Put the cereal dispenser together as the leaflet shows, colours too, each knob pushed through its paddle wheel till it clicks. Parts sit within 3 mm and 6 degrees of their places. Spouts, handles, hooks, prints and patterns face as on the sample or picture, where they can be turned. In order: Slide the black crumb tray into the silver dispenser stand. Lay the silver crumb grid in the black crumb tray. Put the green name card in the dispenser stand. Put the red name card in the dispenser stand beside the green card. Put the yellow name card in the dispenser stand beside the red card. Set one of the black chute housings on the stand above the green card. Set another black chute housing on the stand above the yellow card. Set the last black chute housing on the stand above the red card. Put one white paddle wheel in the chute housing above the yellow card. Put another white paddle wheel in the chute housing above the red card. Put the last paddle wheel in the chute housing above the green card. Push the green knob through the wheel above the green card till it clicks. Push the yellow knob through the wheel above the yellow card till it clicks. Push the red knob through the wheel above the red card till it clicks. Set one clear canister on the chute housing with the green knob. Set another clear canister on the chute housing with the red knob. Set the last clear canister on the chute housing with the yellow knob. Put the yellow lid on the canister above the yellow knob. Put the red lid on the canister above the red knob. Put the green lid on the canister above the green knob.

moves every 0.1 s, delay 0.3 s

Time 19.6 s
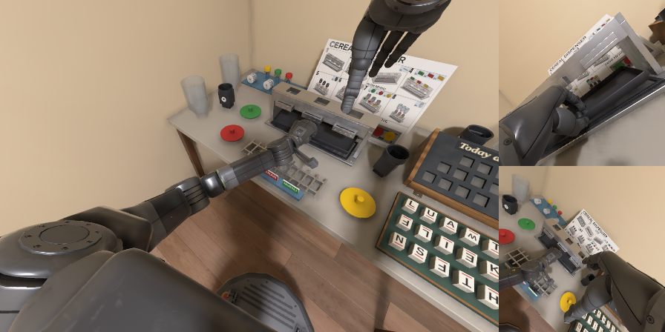C552 R539537323500600500543500590096t515488623i521606624m504606625r487607622l472604602e595508262 L553625386540576552451565443000t515460624i524446626m506446625r490457556l478458551e452608310 E526548

L500500499499500501500
L500500499499500501500
R500499499
Lt501488496m500508496
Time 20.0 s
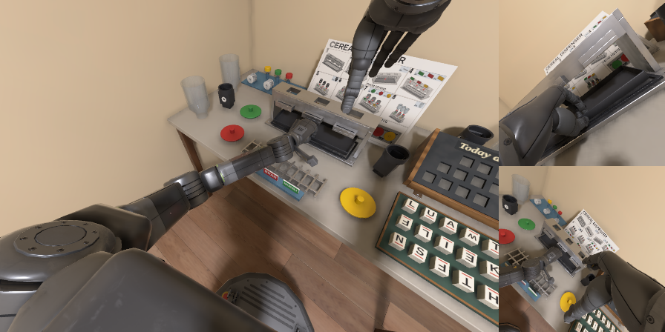C552 R539537323500600500543500590096t515488623i521606624m504606625r487607622l472604602e595508262 L553625387538578549448562442000t515459624i524445626m506446625r490457556l478458551e452605314 E526548

L501501500t500494498i499504498m500504498
Lt500501500i500501500m500501500
Li500499500m499500500
Lt500502500m500500499
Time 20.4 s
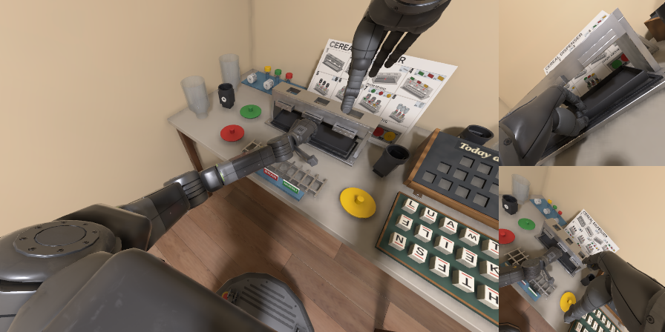C552 R539537323500600500543500590096t515488623i521606624m504606625r487607622l472604602e595508262 L553626387538579549447562441000t515459623i524445626m506445626r490457556l478458551e452605314 E526548

Lt500503500i499499499m500499498
L500501500t500505501m500498499
Lt500508501i500497499m500497499
Lt500509501
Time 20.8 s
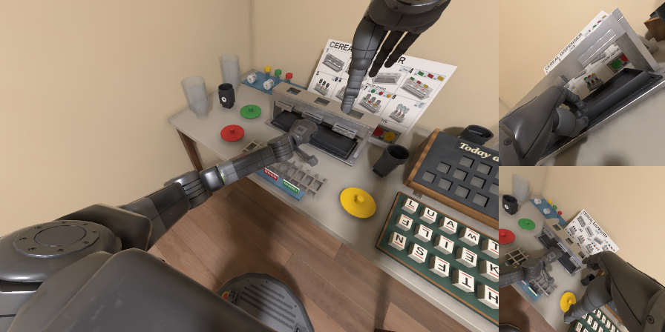C552 R539537323500600500543500590096t515488623i521606624m504606625r487607622l472604602e596508262 L553626387538579549447562441002t515459623i524442626m506442626r490457556l478458551e452605314 E526548

Lt500510502i500498500
Lt500511503m499499500
Lt500512503i500501500
Lt500513504i500501500m499498500
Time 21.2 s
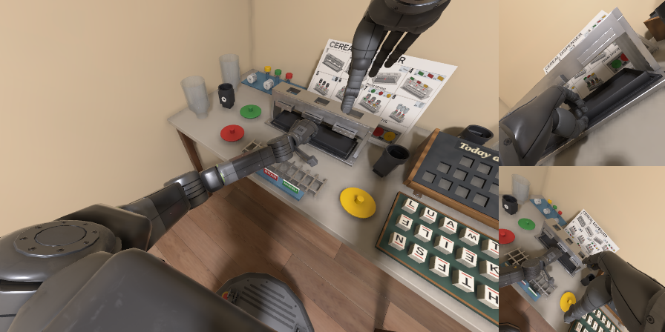C552 R539537323500600500543500590096t515488623i521606624m504606625r487607622l472604602e595508262 L553626387538578549447562442005t515459621i524438626m506440625r490457556l478458551e452605314 E526548

Lt500515504
Lt500516504
L500498499t500517504m500498501
L500496498t500518504
L498493496t501520505m501498501
L495490493t501521505
L490488488
L486487483t499515503
